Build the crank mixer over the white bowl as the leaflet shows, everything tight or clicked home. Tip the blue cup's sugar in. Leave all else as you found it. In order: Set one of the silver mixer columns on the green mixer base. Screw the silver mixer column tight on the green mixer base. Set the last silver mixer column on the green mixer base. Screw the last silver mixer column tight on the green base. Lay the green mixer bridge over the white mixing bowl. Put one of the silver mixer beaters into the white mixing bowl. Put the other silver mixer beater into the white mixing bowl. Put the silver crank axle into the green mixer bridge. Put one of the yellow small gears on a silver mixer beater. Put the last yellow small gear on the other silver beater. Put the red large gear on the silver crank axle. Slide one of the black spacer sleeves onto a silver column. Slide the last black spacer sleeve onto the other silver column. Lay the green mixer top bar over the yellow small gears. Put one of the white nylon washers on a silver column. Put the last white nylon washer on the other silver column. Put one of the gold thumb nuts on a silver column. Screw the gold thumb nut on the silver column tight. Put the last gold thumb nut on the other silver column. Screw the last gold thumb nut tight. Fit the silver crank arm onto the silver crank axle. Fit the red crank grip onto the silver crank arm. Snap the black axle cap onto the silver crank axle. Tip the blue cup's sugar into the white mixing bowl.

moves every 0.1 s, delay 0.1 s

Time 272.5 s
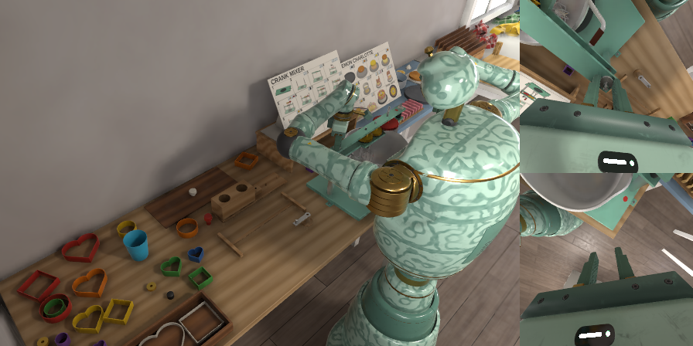C540 R669709586500600500505500600031e734675563 L569720546500600500471500404022e524676491

hold
L500500500
hold
L500499500e501503501
L500492500
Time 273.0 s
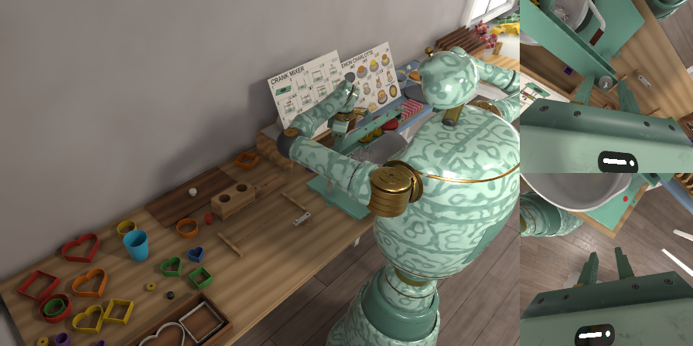C540 R669709586500600500505500600031e734675563 L569720546500600500471500404042e524676491

L500484499
L496476497500499500500
L489474495500498501500
L476484488501495502500
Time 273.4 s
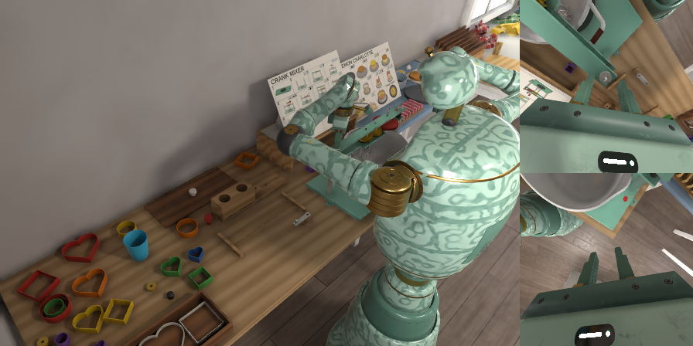C540 R669709586500600500505500600031e734675563 L569713545500600500471500404042e523672490

L465498481501493504500
L461513479500492504500e478509471
L463524480500492504500e480517471
L465530482500493504500e483518472
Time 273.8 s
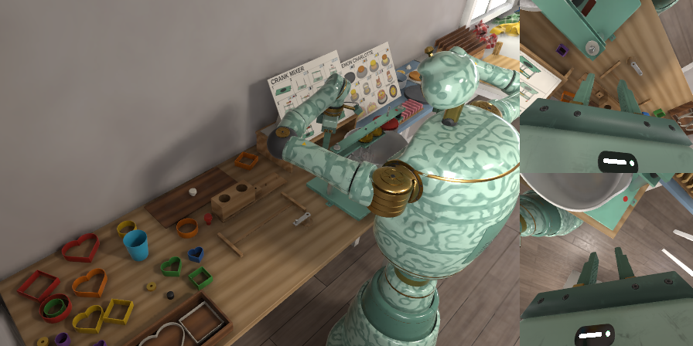C540 R669709586500600500505500600031e734675563 L555712538495600501481500402042e515670480

L467531483500493504500
L470528483500493504500
L474524485500495503500
L481517490500496502500
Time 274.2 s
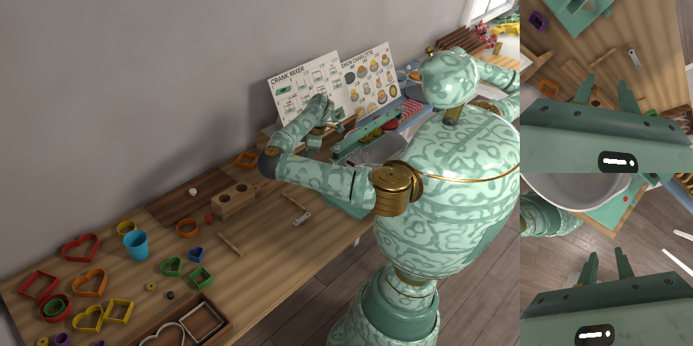C540 R669709586500600500505500600031e734675563 L540725530490599500492500400042e509678468

L488511494
L494505497500499501500
hold
hold
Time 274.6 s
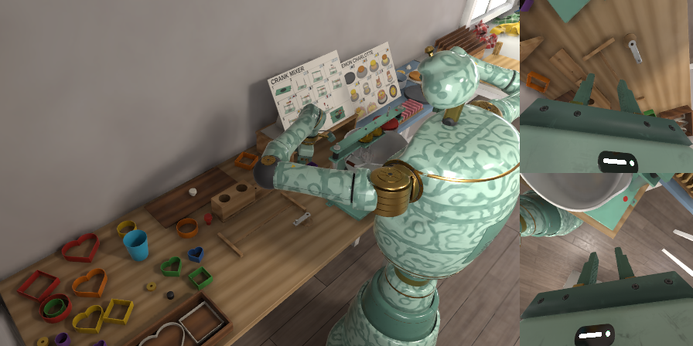C540 R669709586500600500505500600031e734675563 L534731527488599500496500400042e507680463

hold
B500502500
B500506500
B500513500
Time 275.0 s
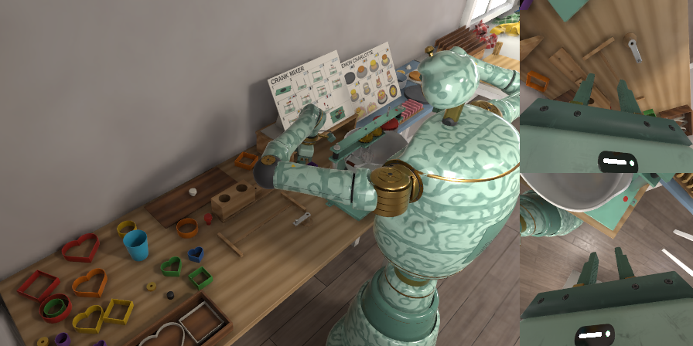C540 R669710586500600500505500600031e734675563 L534731527487599500496499400042e507680463

B500520500
B500526500
B500532500
B500538500
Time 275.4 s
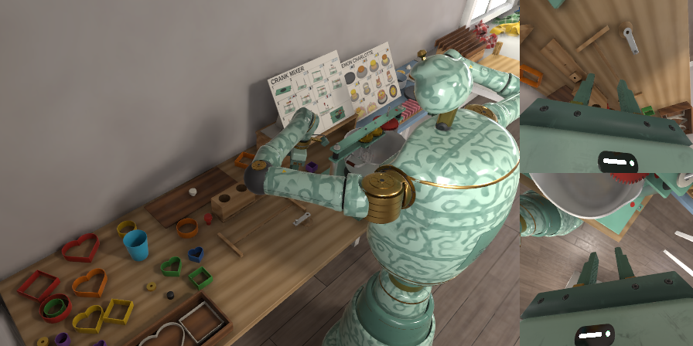C540 R663710580500600500505500600031e728675557 L528731521487599500496499400042e501680457

B499543500
B499548501
B500552501
B500556500
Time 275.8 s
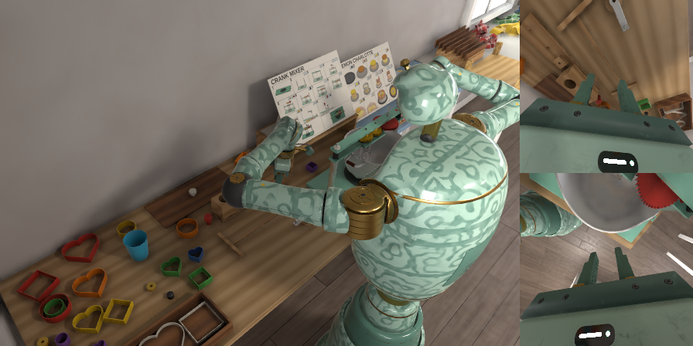C540 R647710566500600500505500600031e714675544 L512731506487599500496499400042e487680444

B500558500
B500560500
B499561501
B499561501
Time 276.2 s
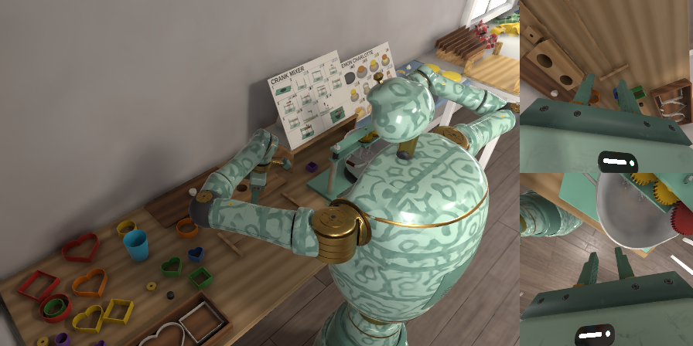C540 R630710550500600500505500600031e695675527 L495731491487599500496499400042e468680427

B500560500
B500559500
B500557500
B500554500
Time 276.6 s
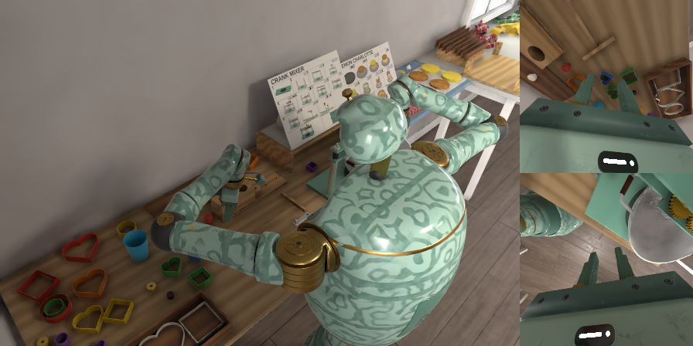C540 R610709532500600500505500600031e675675509 L476731473487599500496500400042e449680408

B499550501
B499545501
B500541500
B500536500
